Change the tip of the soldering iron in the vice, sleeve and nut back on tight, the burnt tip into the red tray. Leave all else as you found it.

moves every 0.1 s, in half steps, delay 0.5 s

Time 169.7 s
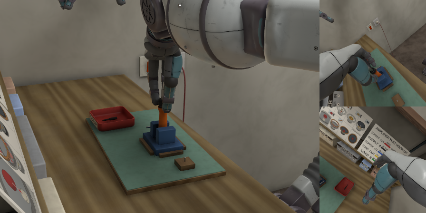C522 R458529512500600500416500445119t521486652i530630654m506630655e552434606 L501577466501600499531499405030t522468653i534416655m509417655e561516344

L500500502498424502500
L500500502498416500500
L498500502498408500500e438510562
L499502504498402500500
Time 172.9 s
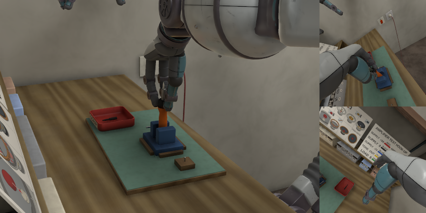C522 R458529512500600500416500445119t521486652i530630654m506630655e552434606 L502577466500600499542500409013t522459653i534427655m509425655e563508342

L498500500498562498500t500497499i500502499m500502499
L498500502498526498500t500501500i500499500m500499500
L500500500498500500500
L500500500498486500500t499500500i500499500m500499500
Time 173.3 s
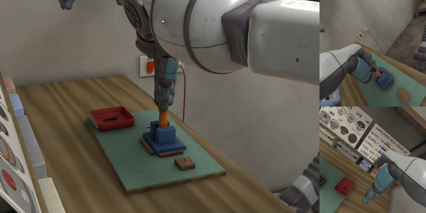C522 R458529512500600500416500445119t521486652i530630654m506630655e552433606 L501577466500600500490500400013t522459653i534427655m509426654e558520347

L500500500498454500500t499500500i500499500m500499500
L500500500498424500500t500502500i500497500m500497500e544466450
L503500497500416500500t500506500i500491500m500493500
L503498497502424502500t500507500i499491500e542450458
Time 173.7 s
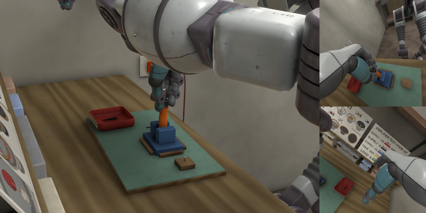C522 R458529512500600500416500445119t521486652i530630654m506630655e552434606 L501577466501600501455501411016t523461653i534426655m509425655e551525355

L502498500502428502500t499503500i499495500
L502498502500432502500
L502500502500434500500e517476486
L502500502500434500500
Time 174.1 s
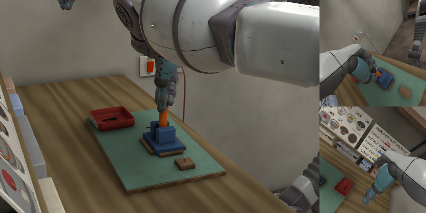C522 R458529512500600499416500445119t521486652i530630654m506630655e552434606 L501577466501600499493499400020t522463653i534423655m509422655e556521349

L500500500500434502500
L502500500500432502500
L500500502500430502500
L500500502498422502500e464514532
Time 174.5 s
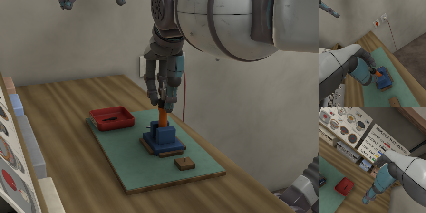C522 R458529512500600499416500445119t521486652i530630654m506630655e552434606 L502577466501600499544499410030t521467653i533417655m509417655e562510343

L500498502498412502500
L498498502496406501500e433506568
L499498504496402501500t500498500m500501500e422502584
L499498504497430503500t500494500i500504500m500504500
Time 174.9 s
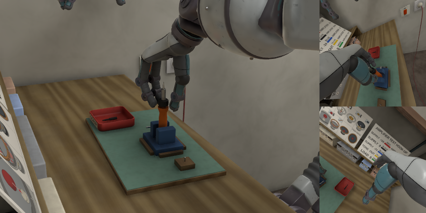C522 R458529512500600500416500445119t521486652i530630654m506630655e551433606 L502577466502600500582499442030t521467653i533417655m509417655e563510343

Lt500494500i500505500m500505500
L500500498496500501500t500495500i500505500m500505500
L502500498498512500500t500495500i500505500m500505500
L500500498500540500500t500496500i500505500m500501500e531492463
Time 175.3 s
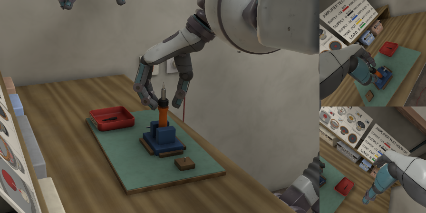C522 R458529512500600500416500445119t521486652i530630654m506630655e552433606 L502577467501600501600498504030t521467653i533417655m509417655e553513352

L500500500500574500500t500495500i500505500
L502500498500590500500t500500499i500505500e565490431
L501500496502592500500t500496499i500501500m500503499
L500500498504586499500t501491497i499503498m500506497e553486450
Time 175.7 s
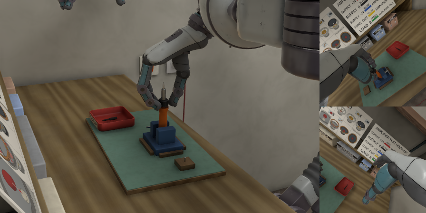C522 R458529512500600500416500445119t521486652i530630654m506630655e552434606 L502577467500600500597500523018t522461653i533422655m509422655e546514360

L500500498504576499500t501486496i499505497m500508497e536466470
L500500498504568499500i499506498e523460483
L498498498502566500500
L498498498502564500500
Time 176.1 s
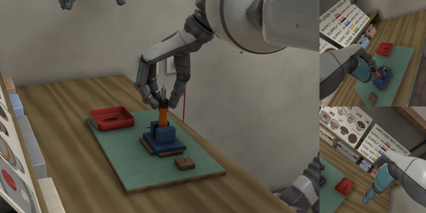C522 R458529512500600499416499445119t521486652i530630654m506630655e552434606 L502577467500600498596499471015t521460654i534426655m509422655e555512350

L496500501502562500500
L496500501502562498500e487558507
L496498501502566498500
L498500500502572498500
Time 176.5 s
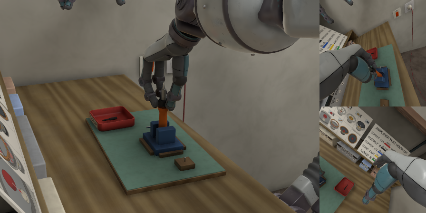C522 R458529512500600500416500445119t521486652i530630654m506630655e552434606 L502577466500600499566499425013t522458653i534426654m509424654e563505343

L498500502500580498500
L497500503500590498500e447542556
L497500503500576498500t500493498i500502499m500503499
L498500502500540498500t499500500i500501500m500499500
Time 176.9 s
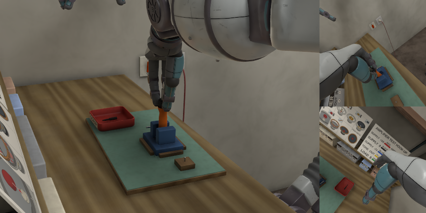C522 R458529512500600500416499445119t521486652i530630654m506630655e552434606 L502577466500600499524499403013t522458653i534426654m509424654e562510343

L500500502498510498500t499500500i499500500
L500500502498492500500t499500500i499499500
L500500502498468500500t499500500m500499500e518486478
L500500500500434500500t499501500i500499500m500498500
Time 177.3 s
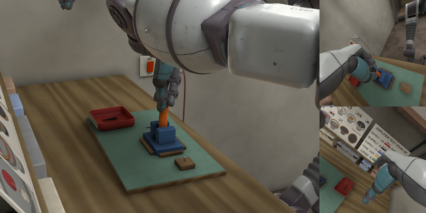C522 R458529512500600500416500445119t521486652i530630654m506630655e552433605 L501577466500600501464500407013t522459653i534426655m509424654e554522351

L502500500500416500500t499504499i500494500m500495500e550458446
L504498499500420500500t499507499i500491500m500494500
L502498500502428502500m500496500
L502500502502432502500t500503500i500497500e528444478
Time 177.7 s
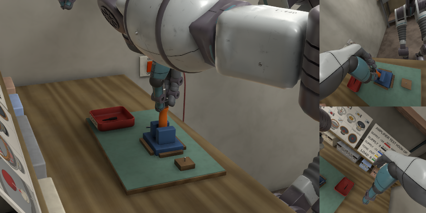C522 R458529512500600500416500445119t521486652i530630654m506630655e552433606 L501577466500600500460500408016t523461654i533425655m509423655e551524355

L502500500502434500500
L502498502500438500500t500499500i500501500e512496489
L502500502500436502500e508546488
L502502500500432502500
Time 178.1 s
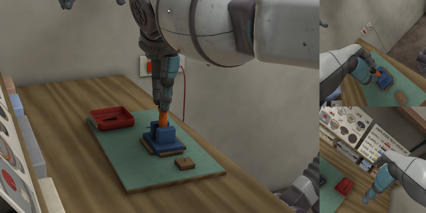C522 R458529512500600500416499445119t521486652i530630654m506630655e552434606 L501577466501600499516499401028t521466653i533418655m509418655e559515346

L500500500498432502500
L500498502498426500500
L500500502498416500500
L498500502498410500500e441512560
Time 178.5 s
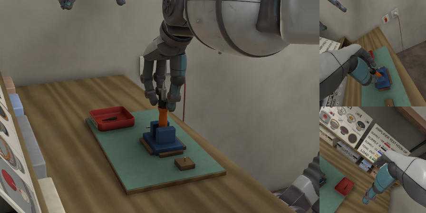C522 R458529512500600500416500445119t521486652i530630654m506630655e551433606 L502577467501600500560499420030t521467653i533417655m509417655e563508343

L498500502496404501500
L498500502496412501500e429506581
L500500502496448501500
L500498500
